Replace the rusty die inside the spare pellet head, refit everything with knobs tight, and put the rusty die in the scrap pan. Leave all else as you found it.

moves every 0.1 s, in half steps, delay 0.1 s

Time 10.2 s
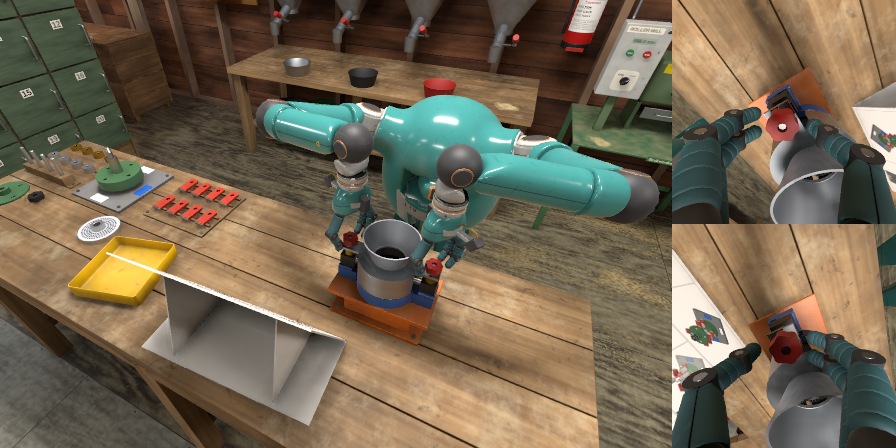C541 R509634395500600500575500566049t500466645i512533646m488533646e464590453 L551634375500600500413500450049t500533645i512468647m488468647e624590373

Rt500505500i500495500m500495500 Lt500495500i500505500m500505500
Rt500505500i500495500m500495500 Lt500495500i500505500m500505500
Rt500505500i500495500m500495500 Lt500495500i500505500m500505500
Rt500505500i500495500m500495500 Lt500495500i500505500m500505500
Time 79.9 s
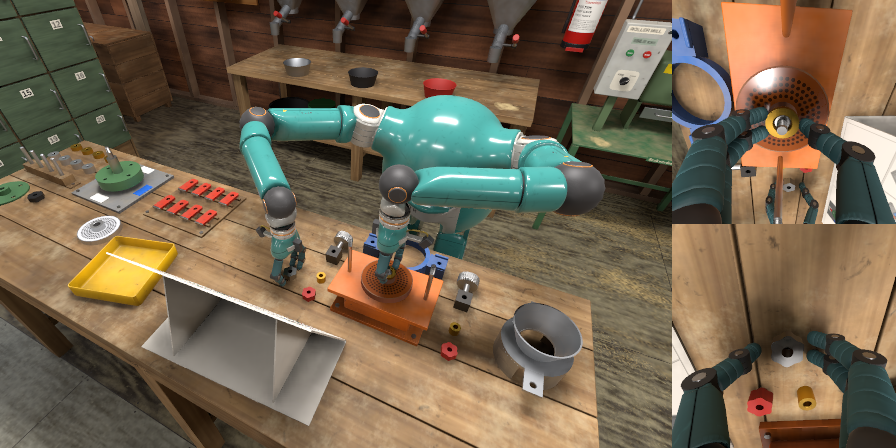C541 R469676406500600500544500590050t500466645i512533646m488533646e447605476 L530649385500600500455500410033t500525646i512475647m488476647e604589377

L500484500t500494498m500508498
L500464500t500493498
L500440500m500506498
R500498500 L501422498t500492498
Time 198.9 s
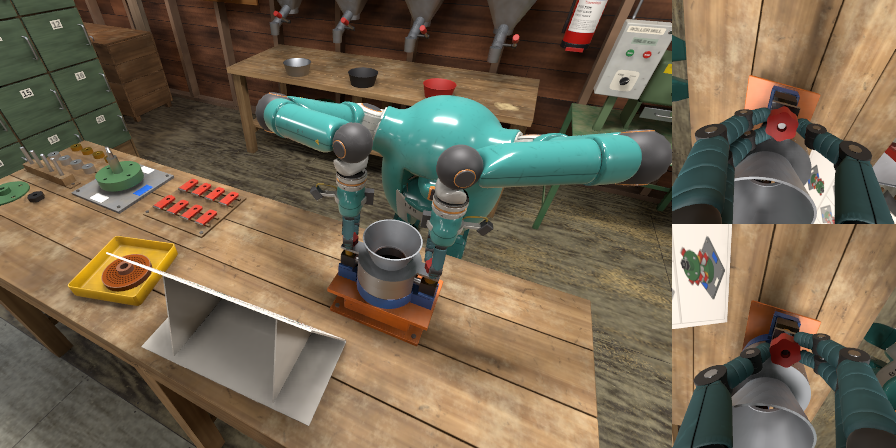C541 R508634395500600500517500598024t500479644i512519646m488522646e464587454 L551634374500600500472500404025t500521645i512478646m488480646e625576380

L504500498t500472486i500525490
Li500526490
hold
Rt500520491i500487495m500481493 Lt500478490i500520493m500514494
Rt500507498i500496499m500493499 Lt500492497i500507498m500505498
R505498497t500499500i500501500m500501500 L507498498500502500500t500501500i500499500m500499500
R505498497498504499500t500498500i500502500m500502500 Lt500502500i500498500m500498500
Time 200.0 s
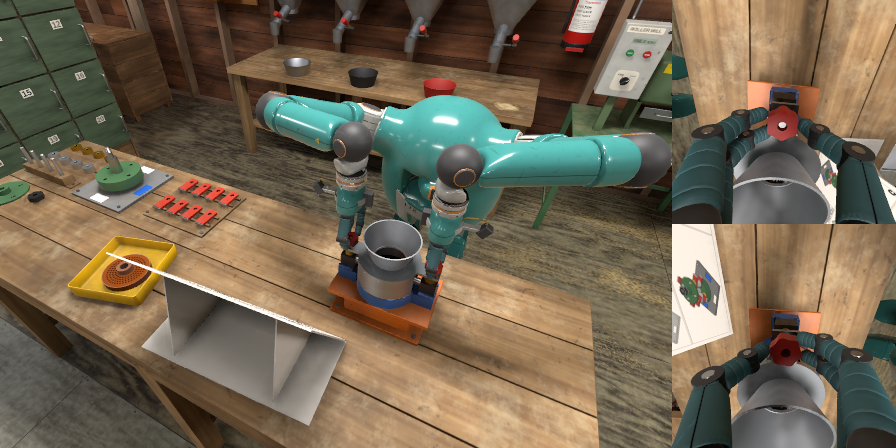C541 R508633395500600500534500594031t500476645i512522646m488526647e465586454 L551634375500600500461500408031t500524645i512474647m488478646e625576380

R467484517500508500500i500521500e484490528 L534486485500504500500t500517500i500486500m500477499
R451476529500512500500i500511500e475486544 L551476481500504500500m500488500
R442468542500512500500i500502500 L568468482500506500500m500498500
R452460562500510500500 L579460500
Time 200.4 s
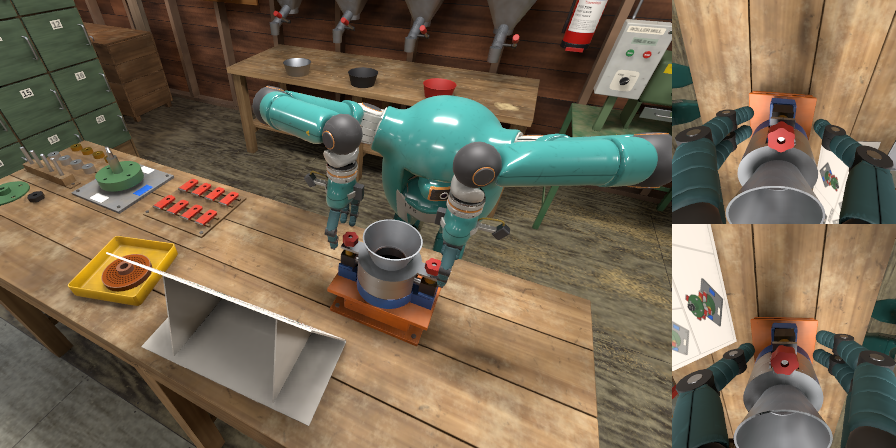C541 R502630399500600500540500592068t500457646i512544647m488542647e461585460 L558631371500600500458500409069t500543645i512458647m488455646e632576380

R466456579 L582456521
R478454587 L579452537
R487458582 L572458542e567488529
R492464573503502500500 L565464538
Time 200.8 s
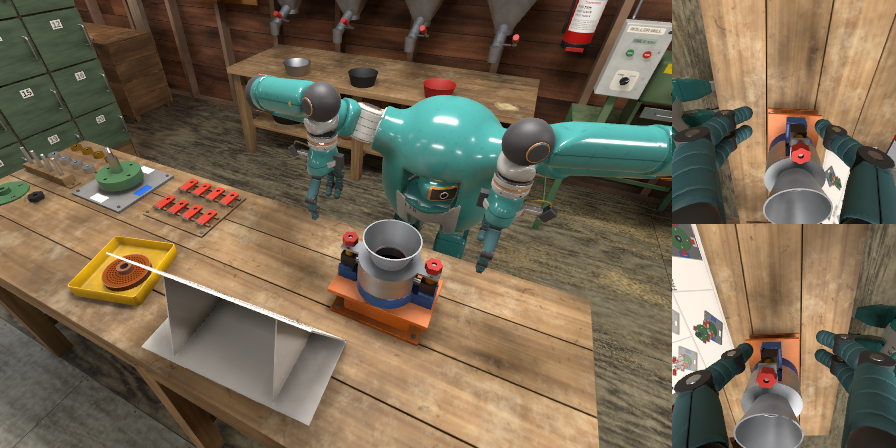C541 R494621415500600499544501590069t500456646i512543647m488543647e454583475 L576621375499600500456500410069t500544645i512458647m488456646e649575384

R493468563 L553470530
R492476549 L543476524
R494482534 L531480519
R497490519 L516490512
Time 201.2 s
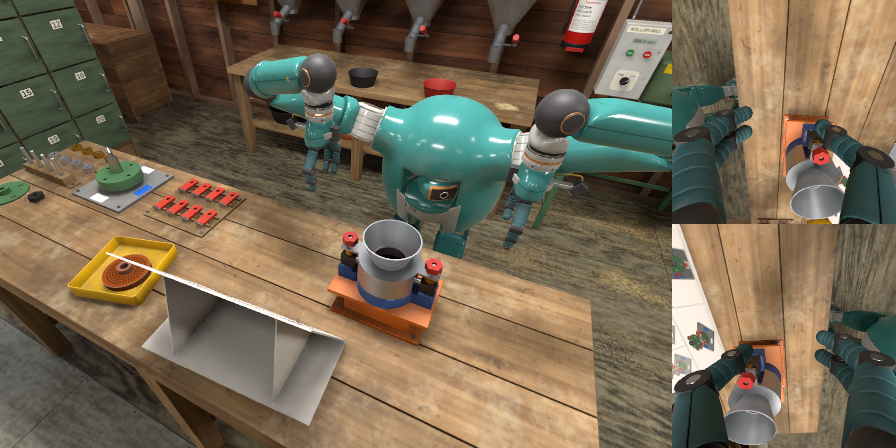C541 R492614428500600500545500590069t500456646i512543647m488543647e452581486 L587615381499600500456500410069t500544645i512458647m488456646e660574389

hold
L498500499
hold
R500500500
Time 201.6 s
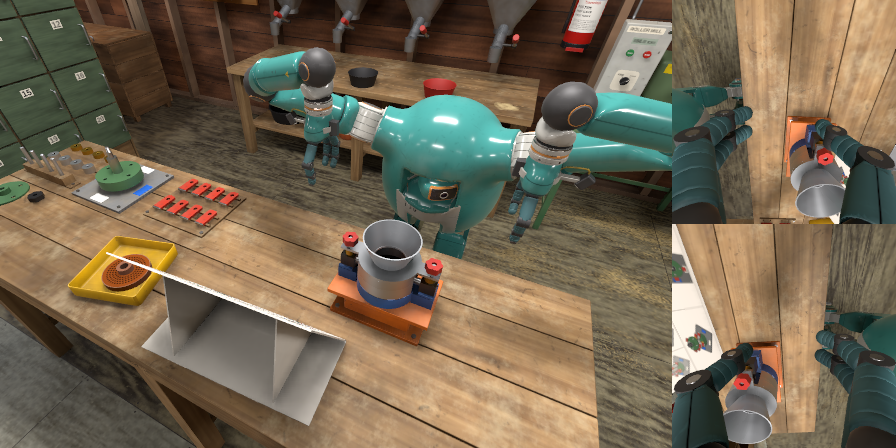C541 R492613432500600500545500590069t500456646i512543647m488543647e451581488 L590613383500600500456500410069t500544645i512458647m488456646e662574390

hold
hold
hold
hold
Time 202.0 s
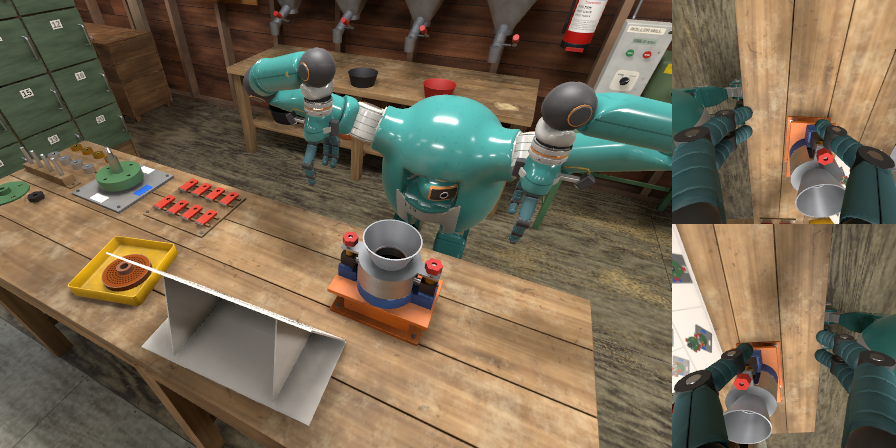C541 R492613432500600500545500590069t500456646i512543647m488543647e451581488 L590613383500600500456500410069t500544645i512458647m488456646e662574390

hold
hold
hold
hold
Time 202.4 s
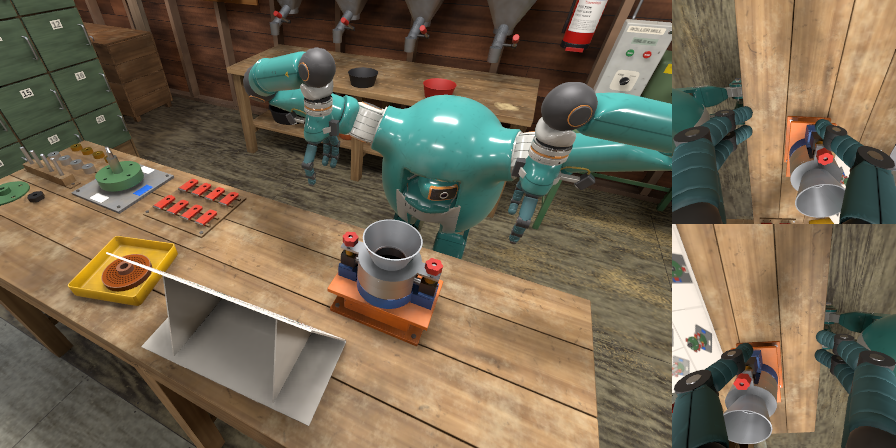C541 R492613432500600500545500590069t500456646i512543647m488543647e451581488 L590613383500600500456500410069t500544645i512458647m488456646e662574390

done
